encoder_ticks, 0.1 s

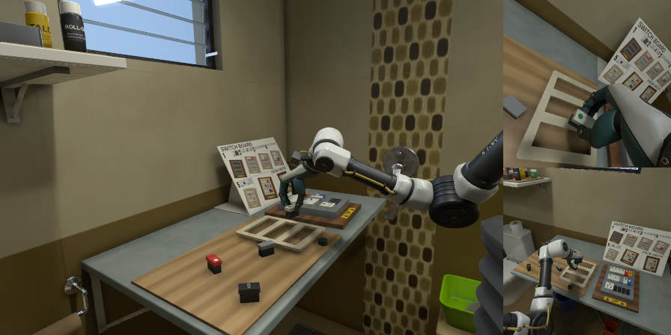R joints 15 33 105 10 -85 38, 494 -446 114, 4 -2 -100, 83 -56 5, 18, tips 15 31 124, 23 64 125, 6 64 124, -10 43 56, -22 41 51. Torso joints 365. Base. Camera 367 400 393, 28 -94 -18, -96 -28 -4
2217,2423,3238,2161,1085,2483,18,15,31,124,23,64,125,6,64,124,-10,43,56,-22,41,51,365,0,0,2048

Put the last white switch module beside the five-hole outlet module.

2203,2480,3205,2135,1052,2635,3,17,49,117,23,54,122,6,55,121,-10,43,56,-21,41,52,365,0,0,2048
